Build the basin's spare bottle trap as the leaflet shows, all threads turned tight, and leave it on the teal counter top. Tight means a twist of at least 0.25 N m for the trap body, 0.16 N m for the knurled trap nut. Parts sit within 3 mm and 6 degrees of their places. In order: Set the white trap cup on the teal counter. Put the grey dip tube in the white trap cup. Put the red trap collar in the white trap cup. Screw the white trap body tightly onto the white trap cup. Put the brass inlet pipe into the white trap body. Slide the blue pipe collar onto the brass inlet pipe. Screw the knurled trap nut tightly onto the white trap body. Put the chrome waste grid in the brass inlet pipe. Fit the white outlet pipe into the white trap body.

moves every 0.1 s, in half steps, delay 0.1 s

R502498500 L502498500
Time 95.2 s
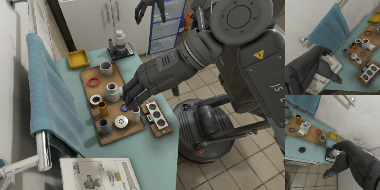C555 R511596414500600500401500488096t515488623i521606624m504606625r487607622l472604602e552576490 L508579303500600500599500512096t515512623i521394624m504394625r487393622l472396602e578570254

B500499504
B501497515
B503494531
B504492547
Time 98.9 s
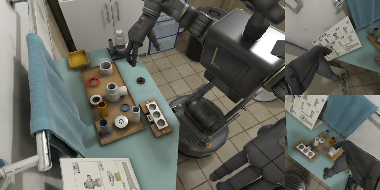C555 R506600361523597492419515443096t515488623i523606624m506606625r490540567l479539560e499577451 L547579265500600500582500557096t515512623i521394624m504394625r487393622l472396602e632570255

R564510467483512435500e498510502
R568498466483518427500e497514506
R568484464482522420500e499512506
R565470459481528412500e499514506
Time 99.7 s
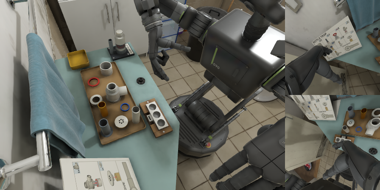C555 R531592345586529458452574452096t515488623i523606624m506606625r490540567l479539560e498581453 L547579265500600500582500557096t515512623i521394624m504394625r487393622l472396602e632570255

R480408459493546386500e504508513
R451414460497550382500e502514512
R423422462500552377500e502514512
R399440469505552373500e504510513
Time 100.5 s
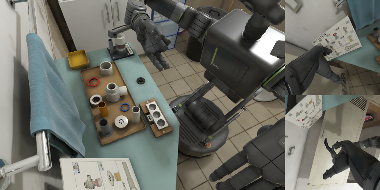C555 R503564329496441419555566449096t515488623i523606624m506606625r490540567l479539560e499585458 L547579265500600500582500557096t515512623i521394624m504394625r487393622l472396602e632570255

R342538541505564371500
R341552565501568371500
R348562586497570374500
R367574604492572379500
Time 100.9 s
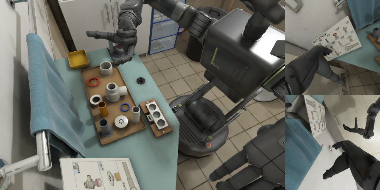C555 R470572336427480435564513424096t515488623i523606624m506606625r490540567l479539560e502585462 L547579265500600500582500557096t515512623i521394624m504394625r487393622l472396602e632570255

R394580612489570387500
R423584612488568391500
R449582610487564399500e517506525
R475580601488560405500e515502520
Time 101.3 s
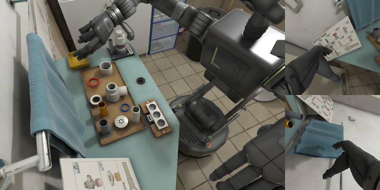C555 R447591358414544473516473405096t515488623i523606624m506606625r490540567l479539560e505587468 L547579265500600500582500557096t515512623i521394624m504394625r487393622l472396602e632570255

R494572594489556413500e515504520
R510566582489552422500e512502514
R519554574492548430500
R527544563493542438500
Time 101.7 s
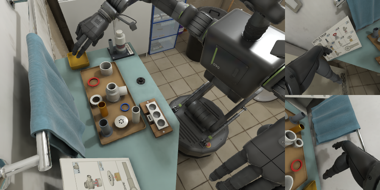C555 R446607377448586495463472412096t515488623i523606624m506606625r490540567l479539560e508588472 L547579265500600500582500557096t515512623i521394624m504394625r487393622l472396602e632570255

R531536553496536445500
R530530543497530453500
R527522534498524461500
R522516526498518471500
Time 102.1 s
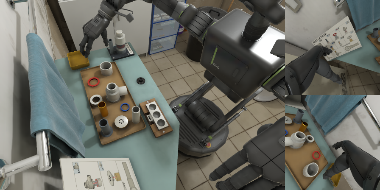C555 R452616388484599500434489426096t515488623i523606624m506606625r490540567l479539560e510590475 L547579265500600500582500557096t515512623i521394624m504394625r487393622l472396602e632570255

R518508517499514480500
R513504510502508488500
R508500503501504494500
R504498501
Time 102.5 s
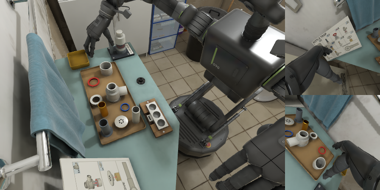C555 R456619392499600500426499433096t515488623i523606624m506606625r490540567l479539560e510591476 L547579265500600500582500557096t515512623i521394624m504394625r487393622l472396602e632570255

hold
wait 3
R504494501
hold
hold
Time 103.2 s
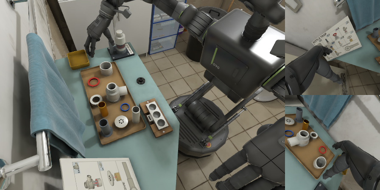C555 R456619392500600500426500433096t515488623i523606624m506606625r490540567l479539560e510591476 L547579265500600500582500557096t515512623i521394624m504394625r487393622l472396602e632570255

hold
R502520500t500502501i500495501m500498500
R502544500t500507501i500489501m500492500
R502564500t500511501i501486501m500488500
R502570500t500512501m500488500e505516507
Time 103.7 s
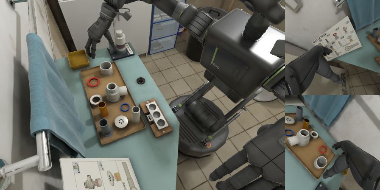C555 R456622392500600500426500433096t515490624i523600625m506604625r490540567l479539560e511592476 L547579265500600500582500557096t515512623i521394624m504394625r487393622l472396602e632570255

R502572500t500505500m500495500e505512507
R502570502t500505500m500495500
R502564500t500504500i499498500m500498500r500501499l500500499
R502556500t500513501i499494500m500493500r500500498l500501498
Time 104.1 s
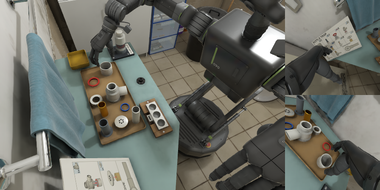C555 R456636393500600500426500433076t515501624i524590626m506593625r490540567l479539560e512595478 L547579265500600500582500557096t515512623i521394624m504394625r487393622l472396602e632570255

R502542500t500503500i500499500m500499500r500501500l501500500
R502530500t500498500i500502500l500500501
R502516500r500500501
hold
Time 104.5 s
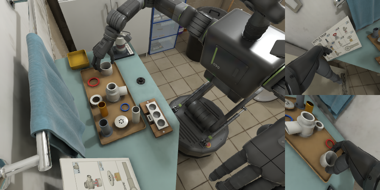C555 R456646393500600500426500433067t515507625i524588626m506589625r490540566l479539559e512597478 L547579265500600500582500557096t515512623i521394624m504394625r487393622l472396602e632570255

hold
hold
Rt500503500i500496500m500495500 L498514516509500507500
Rl501500500 L491532535520500513500
Rt500503500m500495500 L485558558533500523500
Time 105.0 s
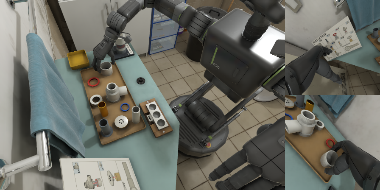C555 R456647393500600500426500433070t515504625i523589626m506589625r490540566l478539560e512597478 L547579266499600502582500557096t515512623i521394624m504394625r487393622l472396602e632570255

Rt500503500i500496500m500495500 L479576572542500529500
Rt500503500i500496500m500495500 L475590585550500534500
Rt500503500i500496500m500495500 L472596591553500536500
Rt500503500i500496500m500495500 L472598595555500539500e536570487
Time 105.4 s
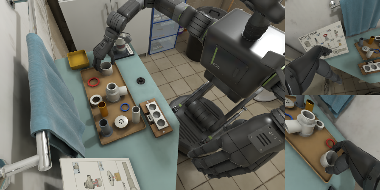C555 R456647393500600500426500433060t515508625i523584626m506582625r490540566l479539560e512597478 L542593280482595526582500557096t515512623i521394624m504394625r487393622l472396602e637581251

Rt500503500i500495500m500495500 L469600597555500539500
Rt500499500i500495500m501500500 L469600597555500539500
Ri500495500 L470600595555502537500
Rt500504500i500499500m500498500 L472596591551502536500
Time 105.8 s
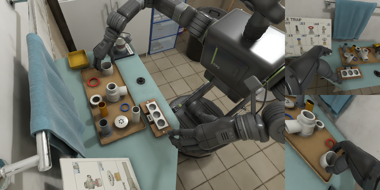C555 R456647393500600500426500433056t515508625i523579626m506579626r490540566l479539560e512597478 L535611299461573556582500557096t515512623i521394624m504394625r487393622l472396602e642594249

Rt500514499i500496499m500493498r500500498l500500498 L475588585546502533500
Rt501522498i499492499m499489498r500500497l500500497 L481570570539502526500
R502496500t501523497i499490498m500489497r500500497l501500497 L488552553530500519500
R504482499t501524497i499488498m500487497r500500497l501500497 L494528529517500511500
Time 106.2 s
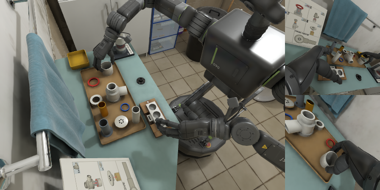C555 R456647393500600500426500433053t515510625i524578625m506578625r490540565l479539558e512597478 L529627316449543575583500556096t515512623i521394624m504394625r487393622l472396602e637613248

R507462497r500500497 L498512514507500505500
R527444482r500500497l500500498
R556438462m499488497r500500497l500500498
R588446438e487470480
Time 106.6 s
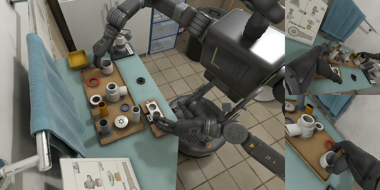C555 R458641392500600500425500433053t515510625i524577625m507578625r490540561l479539555e512596478 L528631320448534578583500556096t515512623i521394624m504394625r487393622l472396602e636621250

R609456423r500501497l500501498e479454466
R620466415
R622470413
R624482413t502524496r499501499l500501498
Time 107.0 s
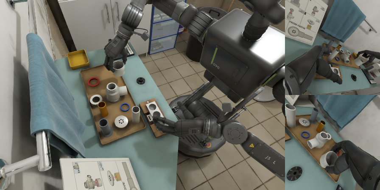C555 R476633378500600500425500433053t515510625i524577625m506578625r490540558l479540553e508589473 L528631320448534578583500556096t515512623i521394624m504394625r487393622l472396602e636621250

R622498417e461438409
R597536434e464456414
R565572457t502523497r500501499l500501499e468486431
R533582481e474514456
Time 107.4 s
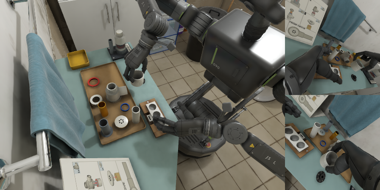C555 R498633363499600500426500433052t515510624i524577625m506578625r490541557l478541551e501578457 L528631320448534578583500556096t515512623i521394624m504394625r487393622l472396602e636621250

R513564494e483520475
R502540500
R500524502
hold
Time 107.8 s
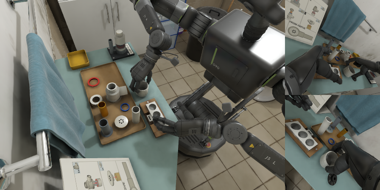C555 R502646360500600500426500433052t516510624i524577625m506578625r490542556l478542550e497581450 L528631320448534578583500556096t515512623i521394624m504394625r487393622l472396602e636621249

R502502500
hold
hold
hold
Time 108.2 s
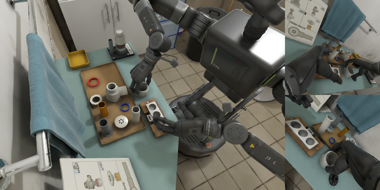C555 R502648360500600500425500433052t516510624i524577625m506578625r490542556l478542550e497581450 L528631320448534578583500556096t515512623i521394624m504394625r487393622l472396602e636621249

hold
hold
L504496503
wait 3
Rt500514499i499493500m500493499r500501500
R502496502t500502500i500499500m500499500r500501500
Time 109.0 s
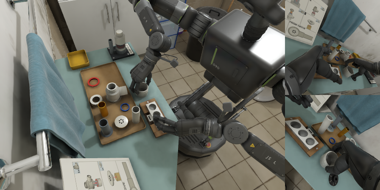C555 R502648360500600500426500433052t516510624i524577625m506578625r490542556l478542550e497581450 L528631320448534578583500556096t515512623i521394624m504394625r487393622l472396602e636621249

R502494502t500499500i500501500m500501500r500499500
R502490500t500499500i500501500m500501500r500499500
R502474500t500499500i500502500m500502500
R498454498t500498500i500503500m500503500
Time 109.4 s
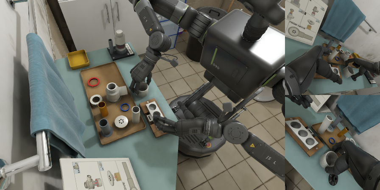C555 R502647360500600500426500433056t516508624i524579626m506580626r490542556l478542550e497581451 L528631320448534578583500556096t515512623i521394624m504394625r487393622l472396602e636621249

R487436482t500494500i500509500m500509500r500499502l500499502
R472432459t500496500r500499503l501498505
R450442426t499499500r500499507l500499504e493458440
R434456401l501498504
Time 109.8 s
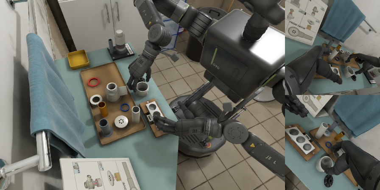C555 R500637357500600500425500433068t516503625i524587626m506587626r490541558l478541552e498577449 L528630320448534578583500556096t515512623i521394624m504394625r487393622l472396602e636621249

R423466390r500500504l501499504
R420472385t500501500r500500502l501499504
R420474385r500500502l500500502e490494393
R422476387r500500502l500500502e496496392
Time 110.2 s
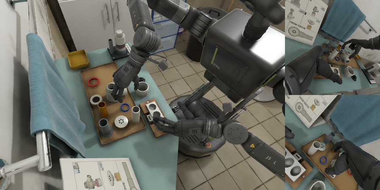C555 R486630337500600501426501433069t515505625i524588626m506589626r490540564l479539558e495572432 L528631320448534578583500556096t515512623i521394624m504394625r487393622l472396602e636621250

R423478391e500504393
R430486401e503512397
R448504428
R468518455
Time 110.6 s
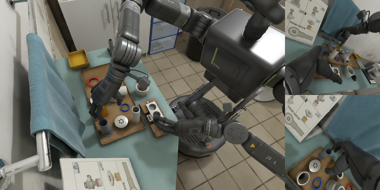C555 R471626315501600501426501433069t515505624i524588626m506589626r490540566l479539560e495572411 L528631320448534578583500556096t515512623i521394624m504394625r487393622l472396602e636621250

R485516482
hold
hold
hold
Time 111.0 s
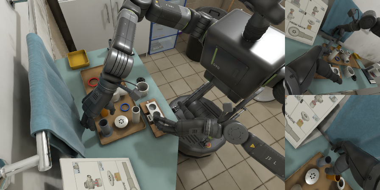C555 R467629309500600500426500433069t515505624i524588626m506589626r490540566l479539560e495575405 L528631320448534578583500556096t515512623i521394624m504394625r487393622l472396602e636621250

hold
hold
hold
R499500504
hold
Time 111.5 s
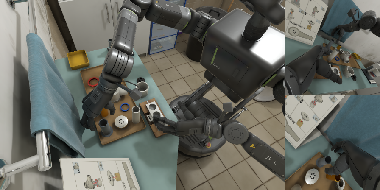C555 R467629309500600500426500433069t515505624i524588626m506589626r490540566l479539560e495575405 L528631320448534578583500556096t515512623i521394624m504394625r487393622l472396602e636621250

hold
hold
R500512502t500502500i500498500m500497500
R498526500t500508500i500493500m500492500
R498538500t500512500i500489500m500488500
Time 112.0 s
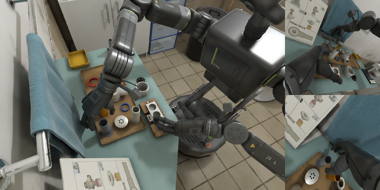C555 R467629309500600500426500433068t515505624i524588626m506588626r490540566l479539560e495575405 L528631320448534578583500556096t515512623i521394624m504394625r487393622l472396602e636621250

R500538500t500511500i500489500m500490500
R502532502t500504500i500498500m500497499l500500499
R501522504t500499500i500498500m500498500l501500500
R502510502t500498500i500499500m500499500l501500500
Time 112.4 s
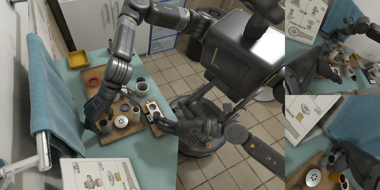C555 R466637309500600500426500433045t515516625i524577626m506577625r490540566l479539560e494579404 L528631320448534578583500556096t515512623i521394624m504394625r487393622l472396602e636621250

Rt500508499i500494499m500495499r500500499l500500499
Rt500502500i500498500m500499500r500500501l499500500
R502498502t500504500i500498500m500498500r499500500
Rt500499500i500502500m500501500r500500501l500500501
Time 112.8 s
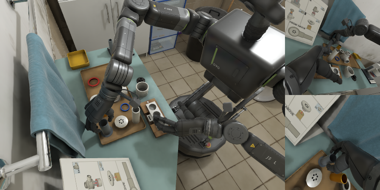C555 R467639309500600500426500433039t515519624i524574625m506574625r490540565l479539559e494579404 L528631320448534578583500556096t515512623i521394624m504394625r487393622l472396602e636621250

Rt500504500i500495500m500495500
Rt500505500
Ri500495500
Rt500504500i500495500m500495500
Rt500504500i500495500m500495500
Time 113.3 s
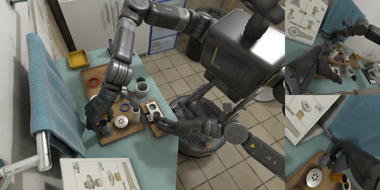C555 R467639309500600500426500433032t515523624i524570625m506570625r490540566l478539560e494579404 L528631320448534578583500556096t515512623i521394624m504394625r487393622l472396602e636621250

Rt500499500i500499500m500495500
Rt500504499i500498499m500499499r500500499
Rt501510498i499496499m500498499r500500498l501500498
Rt501517496i499494498m500496498r500500497
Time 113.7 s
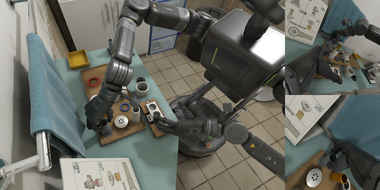C555 R467639309500600500426500433030t515522625i524568626m506567626r490540566l478539560e494579404 L528631320448534578583500556096t515512623i521394624m504394625r487393622l472396602e636621250

Ri499493499m500494498r500500497l501500497
R502488502i499492498m500493497r500500497l501500497
R502470502r500500497
R506446511r500500497l500500498e507474509
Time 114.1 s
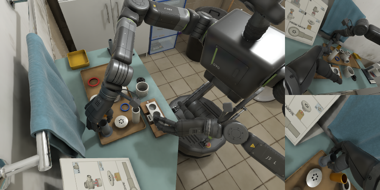C555 R467638309500600500426500433027t515525624i524568626m506567625r490540563l479539557e494579404 L528631320448534578583500556096t515512623i521394624m504394625r487393622l472396602e636621250

R518428527m500493498r500500497l500500498e506462525
R538428554e508456554
R560444586r500501497l500501498e506462584
R575464608e507470604
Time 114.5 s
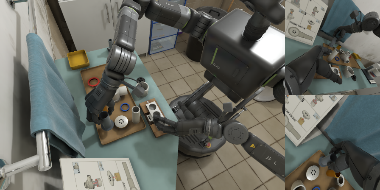C555 R470627314500600500426500433027t515525624i524567625m506567625r491540559l479539554e495573410 L528631320448534578583500556096t515512623i521394624m504394625r487393622l472396602e636621250

R581478619e510482613
R583486620r499501498l500501499e514490611
R585488620e518498610
R582488615e521506604
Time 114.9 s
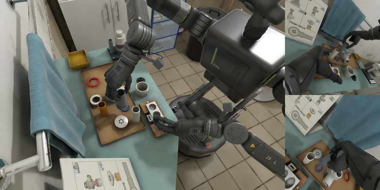C555 R484622335499600499426499433027t515525624i524567625m506567625r490541557l479540552e497568431 L528631320448534578583500556096t515512623i521394624m504394625r487393622l472396602e636621250

R581492611r500502499l500501499e523514601
R567502595e522518582
R549514568e515518559
R528520541
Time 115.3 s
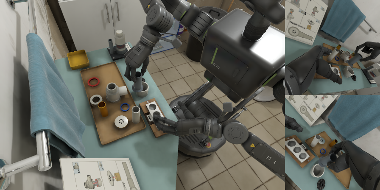C555 R499621356499600499426499433027t515525624i524567625m506567625r490543556l478542551e501570450 L528631320448534578583500556096t515512623i521394624m504394625r487393622l472396602e636621250

R515520518
R505514505
hold
hold
